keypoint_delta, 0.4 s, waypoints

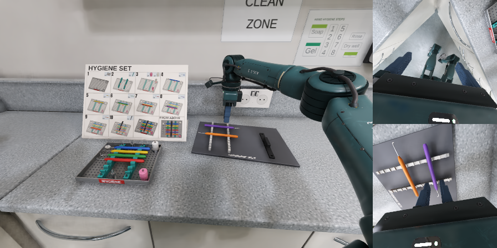R 166 271 567, 0 100 0, 21 0 98, 24. L -321 173 82, 0 100 0, 80 0 60, 110. Base. Head -19 28. Camera 1218, 0 47 88, 100 0 0

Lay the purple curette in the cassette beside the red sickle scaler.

R490531500499500500499500500 L500500500 B500500500
